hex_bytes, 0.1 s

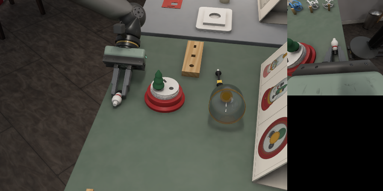R -80 617 698, -16 55 -82, -98 0 20, 18. Camera 633, -2 67 74, 100 2 0

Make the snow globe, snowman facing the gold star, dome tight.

8477F67CA81680C820FEE
